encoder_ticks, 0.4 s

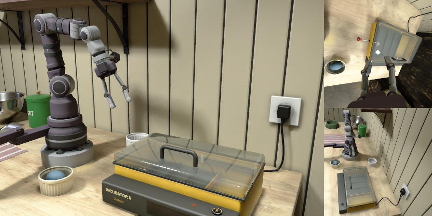R joints -33 -14 -39 117 0 51 53, 247 -17 238, 39 10 -91, 78 48 39, 35. Camera 740 -609 405, -50 83 -24, 86 52 0
1667,1894,1607,3377,2049,2633,2657,35

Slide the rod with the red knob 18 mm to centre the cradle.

2038,2384,1503,3359,1398,2472,2221,35
